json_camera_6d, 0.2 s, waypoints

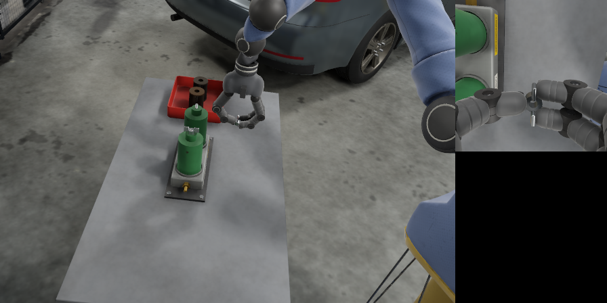R 28 -82 1238, -11 75 65, 99 12 4, 7, tips 0 -16 158, 15 13 159, -15 13 159. Base. Camera 928, 10 -75 -65
{"arm": {"position": [0.028, -0.082, 1.238], "rotation": [0.045, -0.651, 0.758, 0.993, 0.115, 0.040], "gripper": 0.007, "thumb": [0.000, -0.016, 0.158], "index": [0.015, 0.013, 0.159], "middle": [-0.015, 0.013, 0.159]}, "base": [0.000, 0.000, 0.000]}

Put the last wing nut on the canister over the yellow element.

{"arm": {"position": [-0.009, -0.122, 1.232], "rotation": [0.045, -0.652, 0.757, 0.993, 0.115, 0.040], "gripper": 0.000, "thumb": [0.000, -0.012, 0.155], "index": [0.015, 0.010, 0.158], "middle": [-0.015, 0.009, 0.157]}, "base": [0.000, 0.000, 0.000]}
